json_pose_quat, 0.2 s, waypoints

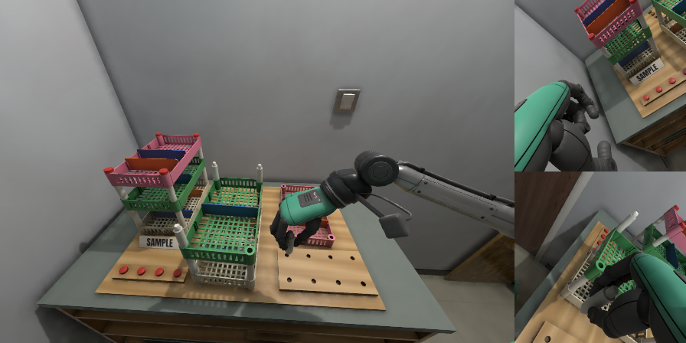R 319 -106 1104, 1 9 -100, 10 99 9, 9, tips 15 35 124, 24 60 125, 6 59 125, -10 43 56, -22 42 51. L 227 445 1242, 0 0 -100, -99 15 0, 19, tips 17 -23 107, 17 -71 107, 7 -44 74, -10 -40 66, -21 -39 60. Base. Camera 101 -9 1442, 83 -9 -56, -10 -99 0
{"right": {"position": [0.319, -0.106, 1.104], "rotation": [0.002, 0.050, 0.998, 0.043], "gripper": 0.009, "thumb": [0.015, 0.035, 0.124], "index": [0.024, 0.060, 0.125], "middle": [0.006, 0.059, 0.125], "ring": [-0.010, 0.043, 0.056], "little": [-0.022, 0.042, 0.051]}, "left": {"position": [0.227, 0.445, 1.242], "rotation": [0.000, -0.652, 0.758, 0.001], "gripper": 0.019, "thumb": [0.017, -0.023, 0.107], "index": [0.017, -0.071, 0.107], "middle": [0.007, -0.044, 0.074], "ring": [-0.010, -0.040, 0.066], "little": [-0.021, -0.039, 0.060]}, "base": [0.000, 0.000, 0.000]}

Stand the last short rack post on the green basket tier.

{"right": {"position": [0.323, -0.053, 1.120], "rotation": [0.001, 0.015, 0.999, 0.043], "gripper": 0.000, "thumb": [0.018, 0.058, 0.115], "index": [0.022, 0.048, 0.121], "middle": [0.006, 0.049, 0.120], "ring": [-0.011, 0.042, 0.056], "little": [-0.021, 0.042, 0.051]}, "left": {"position": [0.227, 0.446, 1.242], "index": [0.017, -0.071, 0.108], "middle": [0.006, -0.044, 0.074]}}
